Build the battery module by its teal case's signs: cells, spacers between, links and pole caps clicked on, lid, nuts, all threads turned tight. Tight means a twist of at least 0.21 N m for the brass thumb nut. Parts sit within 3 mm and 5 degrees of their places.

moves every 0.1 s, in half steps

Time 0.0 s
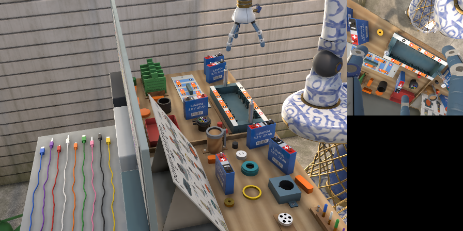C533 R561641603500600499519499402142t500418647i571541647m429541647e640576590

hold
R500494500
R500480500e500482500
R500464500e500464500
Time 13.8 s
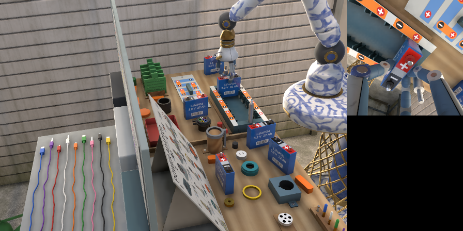C533 R547683606503600499473502596017t500470646i503508643m490507642e608572592

R500506500
R500506500
R500504500
hold
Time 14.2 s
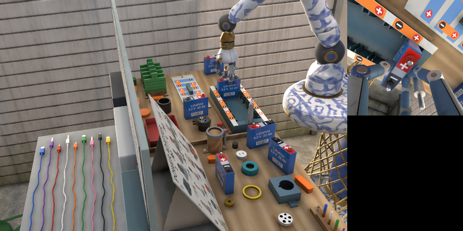C533 R547685606503600499473502596017t500470646i503508643m490507642e607572592

hold
hold
R502500501t500519492i495490495m502492497
R500502500t500500501i499500500m501500500
R500500500501500498500t500499500i501500500m499500500
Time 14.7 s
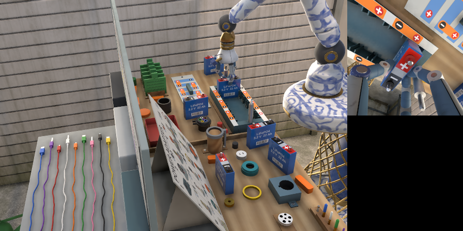C533 R547685606503600499473502596020t500469647i503509644m490508642e606572592

Rt500498500i502500500m498501500
Rt500499499i502500500
R501500498t500498499i503501500m497501500
R501498498t500496499i513503501m489504502
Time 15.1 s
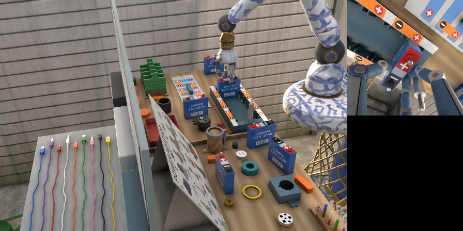C533 R547685606504600499473502596024t500466646i506510644m488510642e606572592

R500492500t500496500i522508502m486506503
R500474500t500499500i524508502m488505503
R496456498t500498501i519506502m491504503
R485436485t500497500i510503501m492504501
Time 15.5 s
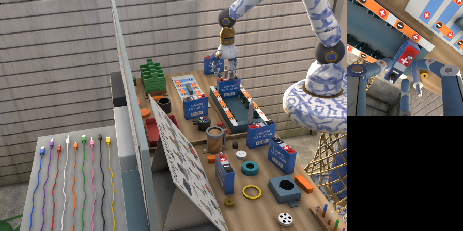C533 R546678606504600499473502596051t500463647i530518646m474515646e609571591

R466428469500498500500t500498500i503501501m494503501
R439444444499498502500t500501500
R416468423t500503500
R405494410501500503500
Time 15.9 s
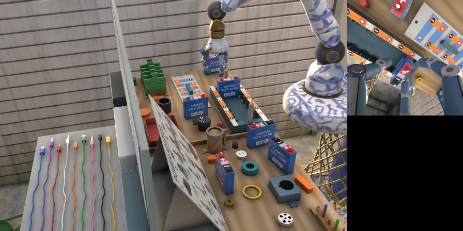C533 R532668593503600499472501596055t500464646i531518647m470518646e606572588

R404508407i500499500
R408514412500498504500
R415518420500498504500
R435514439
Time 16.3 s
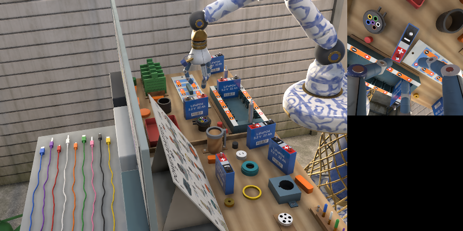C533 R514671575502600500471500596055t500464646i531518647m470518646e591582582

R458510460
R478504482
hold
R500500500
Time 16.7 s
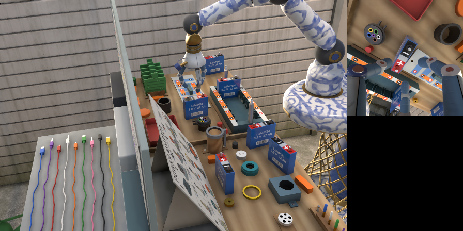C533 R510671572501600500471500596055t500464646i531518647m470518646e586586580

hold
hold
hold
R502514501499498502500
R502530501
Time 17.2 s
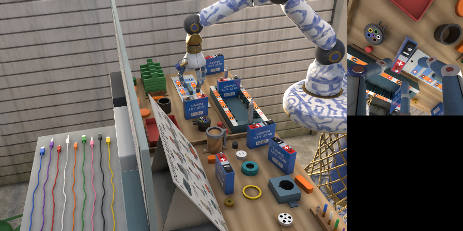C533 R510673572500600500471500596055t500464646i531518647m470518646e586585580

R499538502500498500500
R500538500500498500500
R500536500500498500500
R502534501t500502500i497499500m502499500e490510506
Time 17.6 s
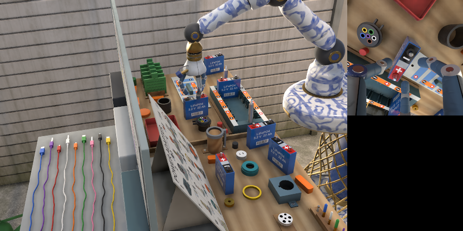C533 R510680572500600500469500595055t500464646i531518647m470518646e584588580

R502534501t500505500i495498500m504497500e490510506
R500528500
R500516500t500505500i496497500m504498500
R500506500t500504500i496497500m504498500
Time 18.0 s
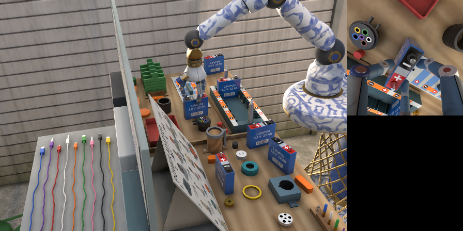C533 R510686572500600500469500595045t500469646i527516647m473515646e582589581

Rt500504500i496497500m504498500
Rt500504500i495498500m504498500
Rt500499500i499500500m504497500
Rt500499500m504497500
Rm504497500
